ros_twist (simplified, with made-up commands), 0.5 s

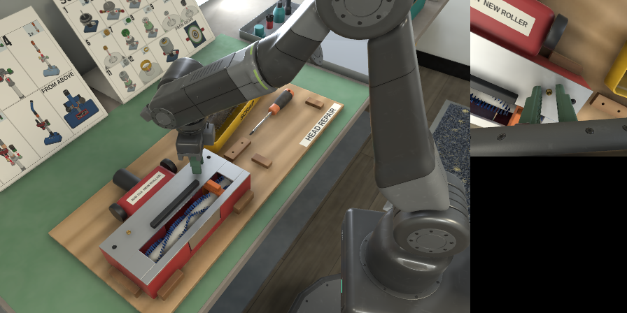R 518 -107 952, 0 0 -100, 11 -99 0, 19. Base. Camera 306 434 1600, 15 -66 -74, -98 -19 -3

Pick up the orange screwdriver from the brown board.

twist: {linear: {x: -0.052, y: -0.111, z: 0.062}, angular: {x: 0.06, y: -0.18, z: 0.31}}
gripper: {position: 0.036}
cmd_vel: {linear: {x: 0.000, y: 0.000}, angular: {z: 0.000}}
